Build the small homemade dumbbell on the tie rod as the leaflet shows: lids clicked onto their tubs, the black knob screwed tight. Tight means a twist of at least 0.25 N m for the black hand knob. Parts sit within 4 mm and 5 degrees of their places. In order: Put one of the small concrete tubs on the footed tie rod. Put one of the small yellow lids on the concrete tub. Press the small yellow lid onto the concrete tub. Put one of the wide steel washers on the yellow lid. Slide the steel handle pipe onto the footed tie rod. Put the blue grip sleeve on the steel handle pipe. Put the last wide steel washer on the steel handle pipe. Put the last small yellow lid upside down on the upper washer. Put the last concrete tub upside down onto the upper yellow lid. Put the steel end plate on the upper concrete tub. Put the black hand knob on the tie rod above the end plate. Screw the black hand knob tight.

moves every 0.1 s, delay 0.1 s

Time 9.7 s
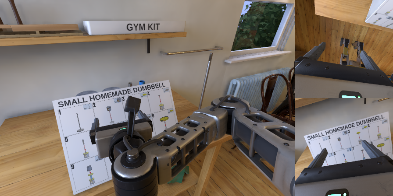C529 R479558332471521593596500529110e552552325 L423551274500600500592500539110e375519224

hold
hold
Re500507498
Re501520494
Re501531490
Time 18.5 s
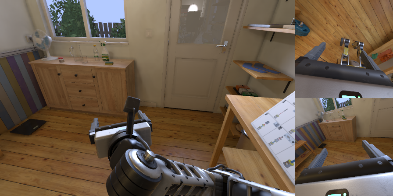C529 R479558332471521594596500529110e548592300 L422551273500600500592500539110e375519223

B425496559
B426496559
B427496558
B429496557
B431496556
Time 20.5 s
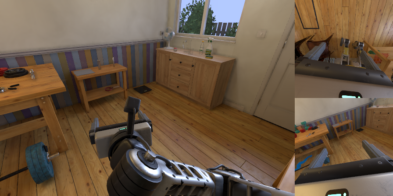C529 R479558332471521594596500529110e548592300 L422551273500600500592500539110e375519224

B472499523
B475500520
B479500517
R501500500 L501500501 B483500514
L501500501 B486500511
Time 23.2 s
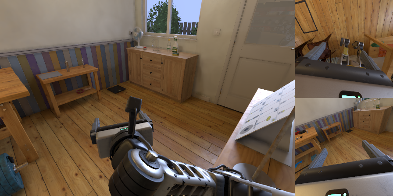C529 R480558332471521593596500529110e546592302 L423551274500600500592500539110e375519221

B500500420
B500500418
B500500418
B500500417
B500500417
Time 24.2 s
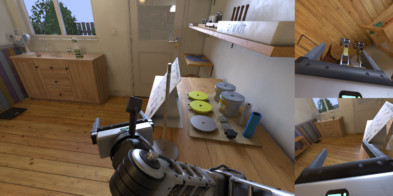C529 R480558332471521593596500529110e547592301 L423551274500600500592500539110e375519221

B500500438
B500500443
B500500450
R499500500 B500500457
B500500465
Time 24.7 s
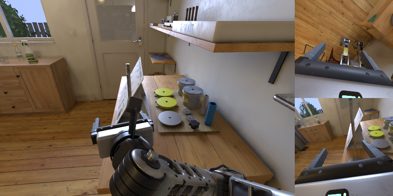C529 R480558332471521593596500529110e547592301 L423551274500600500592500539110e375519222

L499500499 B500500473
B500500482
B500500490
R499500500
hold
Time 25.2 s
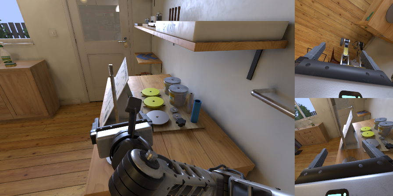C529 R480558332471521593596500529110e548592300 L423551274500600500592500539110e375519224

hold
hold
hold
R500504500e500504500 L500504500e500504500
R500512500e500512500 L500512500e500512500
R500521500e501520499 L500521500e500520500
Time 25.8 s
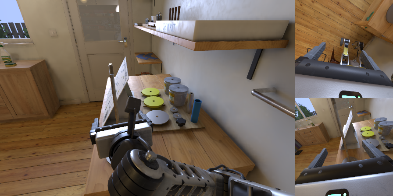C529 R479559332471521593596500529110e548591300 L423551274500600500592500539110e375518224

R500525500e503523499 L500525500e500523500
R500525500e503522499 L500525500e499523499
R500522500e501521499 L500523500e500522500
R500517500e497519501 L500517500e500519501
R500508500e495513503 Le501511501
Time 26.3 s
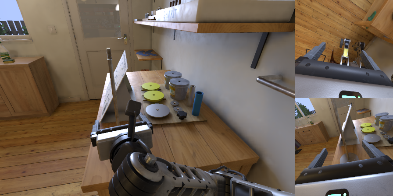C529 R479560332471521594596500529110e550591300 L423553274500600500592500539110e375519224

L500501500
hold
hold
hold
R506503508499502499500
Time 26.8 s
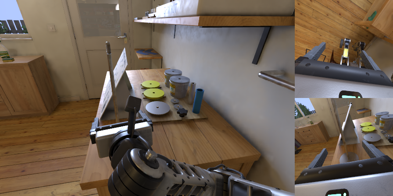C529 R479558332471521593596500529110e548591300 L423551274500600500592500539110e375519224

R514506517498505499500
R523509527498508499500
R530510534497510498500
R534511539496511498500
R536512541496512498500
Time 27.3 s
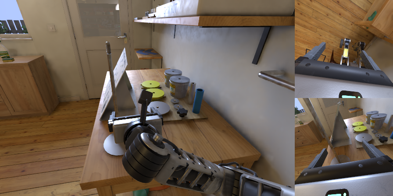C529 R490562345484526595599499517110e556590301 L423551274500600500592500539110e375519224

R536513542496513498500
R536513541496513499500
R536513541496512499500
R537512541496512499500
R536512540496512499500
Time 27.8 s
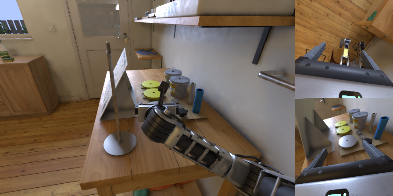C529 R510569367507533594600497494110e567587302 L423551274500600500592500539110e375519224

R535512539496512499500
R533511537496511500500e501495504
R528510532496510500500
R520507523497507500500
R512504514499504500500
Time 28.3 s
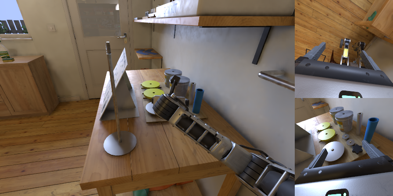C529 R528575387526540588596495474110e570584304 L423551274500600500592500539110e375519224

R506502506
hold
R500500500
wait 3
B502500500
B503500500
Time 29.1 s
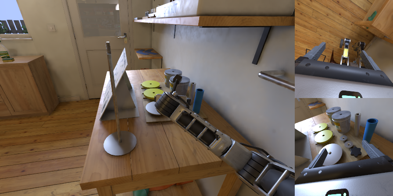C529 R530576389528540587596494472110e570583305 L423551274500600500592500539110e375519224

B504500500
B505500500
B506500500
B507500500
B507500500
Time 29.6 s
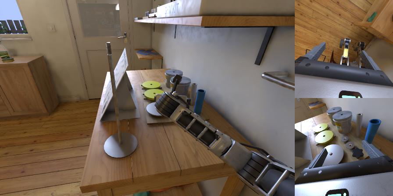C529 R530576389528540587596494472110e570583305 L423551274500600500592500539110e376519223

B508500500
B509500500
B510500500
B510500500
B510500500
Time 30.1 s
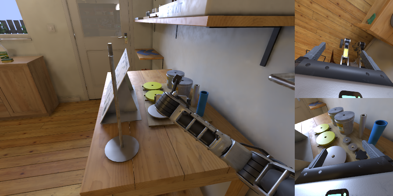C529 R530576389528540587596494472110e570583305 L423551274500600500592500539110e376519223

B511500500
B511500500
B511500500
R500500500 B510500500
B510500500
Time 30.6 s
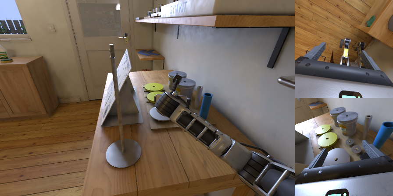C529 R530576389528540587596494472110e570583305 L423551274500600500592500539110e376519223

B510500500
B509500500
B509500500
B508500500
B507500500
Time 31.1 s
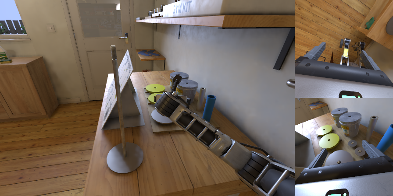C529 R530576389528540587596494472110e570583305 L423551274500600500592500539110e376519223

B506500500
B506500500
B505500500
B503500500
B502500500
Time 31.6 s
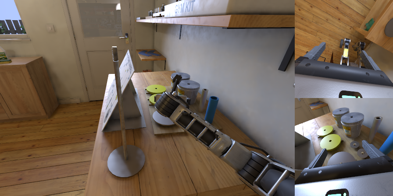C529 R530576389528540587596494472110e570583305 L423551274500600500592500539110e375519224

hold
hold
B501500500
B502500500
B503500500
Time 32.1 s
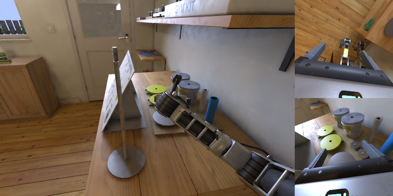C529 R530576389528540587596495472110e570583305 L423551274500600500592500539110e375519224

B504500500
B505500500
B505500500
B505500500
B505500500
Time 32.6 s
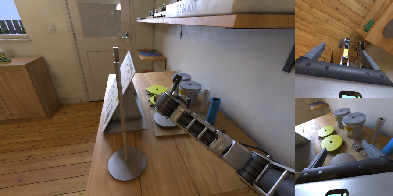C529 R530576389528540587596494472110e570583305 L423551274500600500592500539110e375519224

B505500500
B504500500
B503500500
B502500500
B502500500
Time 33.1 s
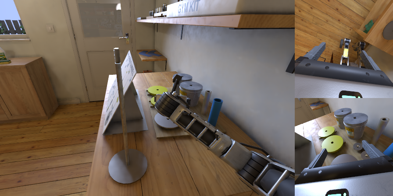C529 R530576389528540587596494472110e570583305 L423551274500600500592500539110e375519224

hold
hold
hold
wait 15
R504503505500503500500
R510506510500506501500
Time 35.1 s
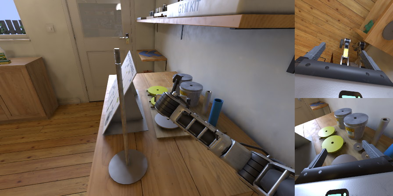C529 R530576389528540587596494472110e570583305 L423551274500600500592500539110e375519224

R515510516500510502500
R520513520500513502500
R523515524500514502500
R524515525500515502500
R522513523501514502500
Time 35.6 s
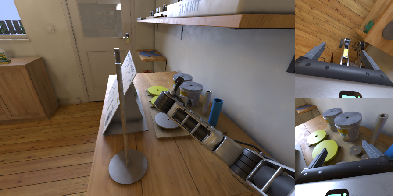C529 R539582399543542580589497454110e565582308 L423551274500600500592500539110e375519224

R519510520501512502500
R514506514500508501500
R508504509500505501500
R504502504
R501500501500501500500
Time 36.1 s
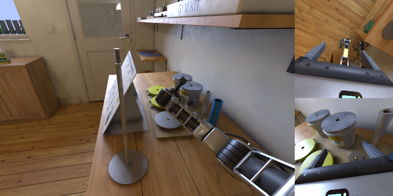C529 R548587408556543571578500438110e558578312 L423551274500600500592500539110e375519224

hold
hold
hold
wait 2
R505504507
R510509514
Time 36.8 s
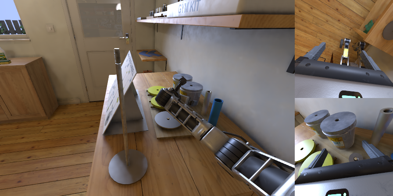C529 R548587408557543570578500437110e558578312 L423551274500600500592500539110e375519224

R513512519
R514512521501499500500
R514509520
R513506518
R511503515
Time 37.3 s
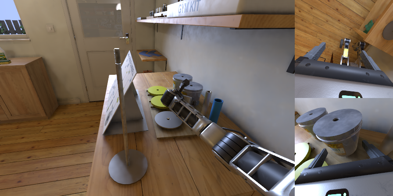C529 R555592418557542571578500438110e556574315 L423551274500600500592500539110e375519224

R509502512
R508501510
R507500509
R504500505
hold
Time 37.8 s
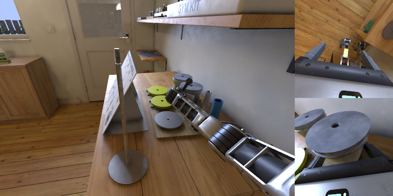C529 R560593424556542571578500438110e554570318 L423551274500600500592500539110e375519224

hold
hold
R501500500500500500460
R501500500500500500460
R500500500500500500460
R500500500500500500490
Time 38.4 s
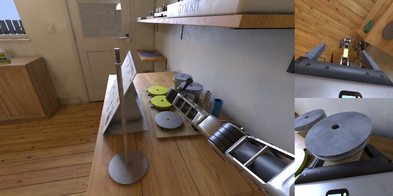C529 R560593425556542571578500438107e554569318 L423551274500600500592500539110e375519224

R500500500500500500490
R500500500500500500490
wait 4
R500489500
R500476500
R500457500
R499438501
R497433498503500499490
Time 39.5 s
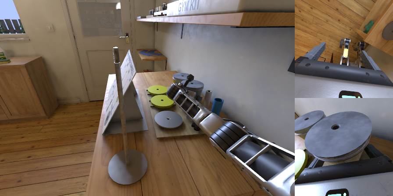C529 R560587424556544570578499438110e555568318 L423551273500600500592500539110e375519223

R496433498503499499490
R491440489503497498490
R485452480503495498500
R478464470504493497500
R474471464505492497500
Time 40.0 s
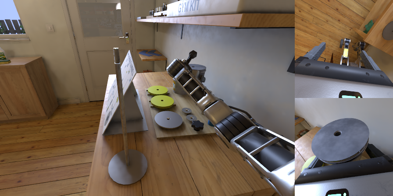C529 R557561420554544572581499441110e558563320 L423551273500600500592500539110e375519223

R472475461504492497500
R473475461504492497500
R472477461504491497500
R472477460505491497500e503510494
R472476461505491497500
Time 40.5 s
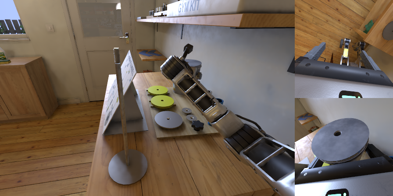C529 R542552400543539581589497454110e564569316 L423551273500600500592500539110e375519223

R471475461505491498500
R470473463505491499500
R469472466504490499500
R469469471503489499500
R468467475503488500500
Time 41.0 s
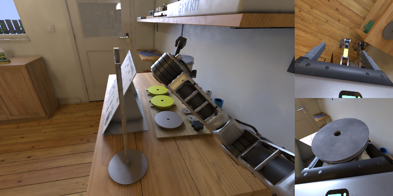C529 R527542381530535589595496470110e562571315 L423551273500600500592500539110e375519223

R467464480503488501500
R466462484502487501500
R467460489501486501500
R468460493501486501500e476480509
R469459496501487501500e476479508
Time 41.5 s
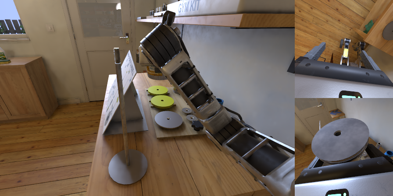C529 R510527372508537593600496493110e551563321 L423551273500600500592500539110e375519223

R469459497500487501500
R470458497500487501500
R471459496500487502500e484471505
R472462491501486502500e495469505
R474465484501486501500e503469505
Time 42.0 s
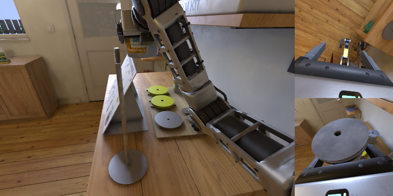C529 R493510371485542590598497518110e539549324 L423551273500600500592500539110e375519223

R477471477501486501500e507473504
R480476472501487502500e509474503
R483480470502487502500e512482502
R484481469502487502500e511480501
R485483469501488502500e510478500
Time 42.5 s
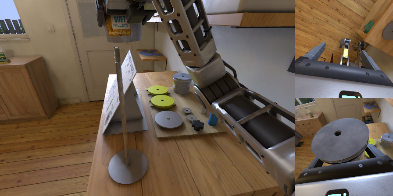C529 R481499361462543582590499543110e541535326 L423551274500600500592500539110e375519223

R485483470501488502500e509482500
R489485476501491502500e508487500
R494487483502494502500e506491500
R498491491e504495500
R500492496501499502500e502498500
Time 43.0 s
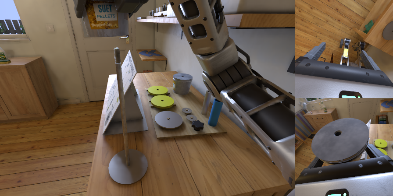C529 R474495348447544573581500559110e545527326 L423551274500600500592500539110e375519224

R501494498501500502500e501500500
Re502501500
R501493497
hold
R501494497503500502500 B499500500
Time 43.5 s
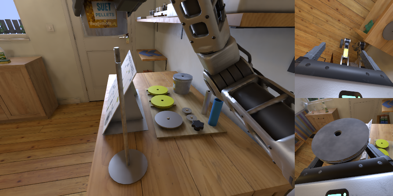C529 R474494348446543572580500559110e545526326 L423551273500600500592500539110e375519223

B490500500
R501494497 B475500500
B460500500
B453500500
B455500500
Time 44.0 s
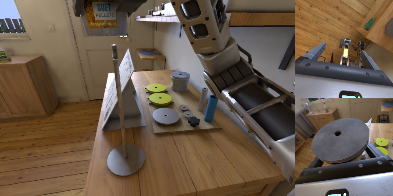C529 R474494348446543573581500559110e545527325 L423551273500600500592500539110e376519223

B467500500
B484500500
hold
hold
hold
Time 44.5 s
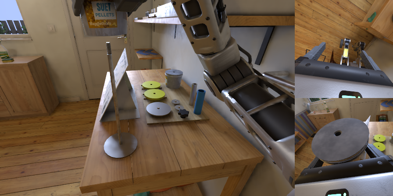C529 R474494347446542573580500559110e545527326 L423551274500600500592500539110e375519224

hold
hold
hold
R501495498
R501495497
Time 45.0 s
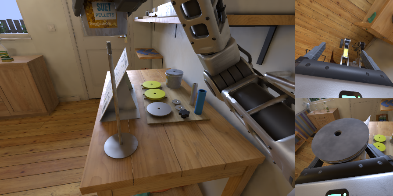C529 R474494348446542573580500559110e545527326 L423551273500600500592500539110e376519223

hold
hold
hold
R501499498501500502500
R501504498500500502500e508504501
R502506498500500502500e511504501
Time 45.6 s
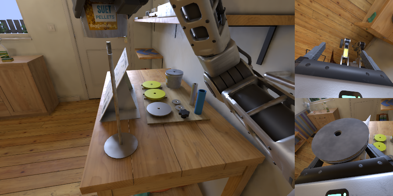C529 R474496348446542573580501559110e545527326 L423551274500600500592500539110e376519224

R502504498e511503501
R501503498e508500500
R500501498
R500499498
hold
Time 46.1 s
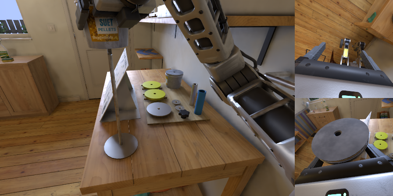C529 R474501348446543572580502559110e550530326 L423551273500600500592500539110e375519223

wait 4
R501493498
R501492497
R501491497
hold
hold
hold
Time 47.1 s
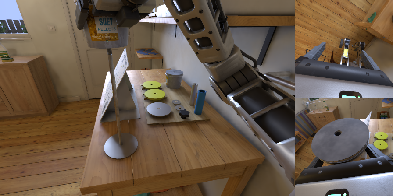C529 R474501348446543572580502559110e550529326 L423551274500600500592500539110e375519223

R501498498
R501503497
R501507498
R501511498
R501523498
R501535498
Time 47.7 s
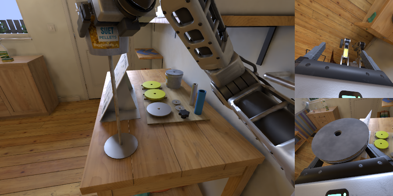C529 R474506348445543572580502559110e551533326 L423551274500600500592500539110e375519223

R501543499
R501546498e517537495
R501548498
R501548498
R501546498
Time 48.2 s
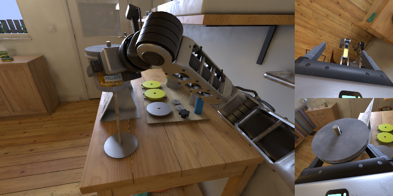C529 R474531348445543572580502560110e560550324 L423550273500600500592500539110e376519223

R501548498
R500547499
R501547498
R501546498
R501546498e512524482
